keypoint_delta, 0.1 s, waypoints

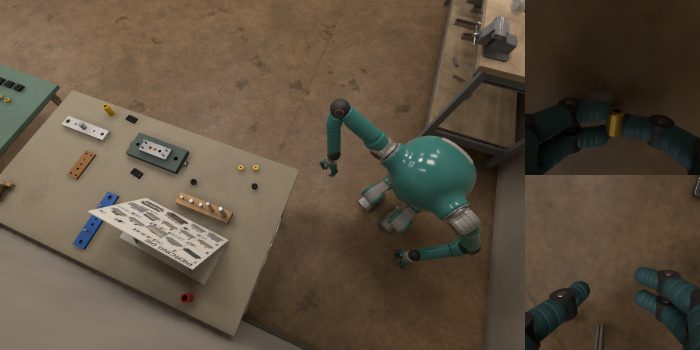R 377 1585 720, 4 100 3, 74 -1 -67, 40, tips 0 -29 145, 12 28 146, -12 28 146. L 886 1967 214, 0 100 1, -1 1 -100, 8, tips 0 15 129, 12 -10 130, -12 -10 130. Base. Camera 1983, -2 92 40, 100 2 0

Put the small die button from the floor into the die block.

R500501500503500497497500503t500500500i500500500m500500500 L501494500499501508499501492t500495498i500504498m500504498 B500500500
